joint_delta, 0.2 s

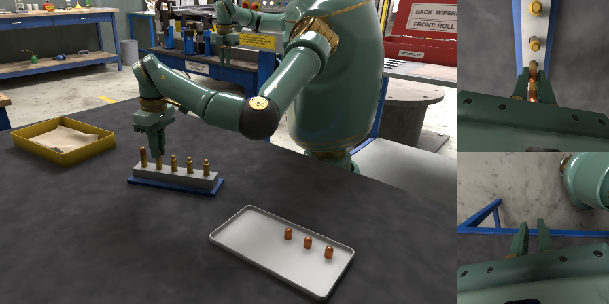R joints 97 59 -69 130 142 -130 49, 420 -239 194, 1 0 -100, -94 35 -1, 16. L joints 53 60 -31 103 117 -132 56, 503 402 88, 1 1 -100, 34 94 1, 15. Torso joints 193. Base. Camera 204 1190 486, 13 -89 -44, -99 -14 0

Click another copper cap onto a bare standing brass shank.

L504501497500504497503485 B500500500
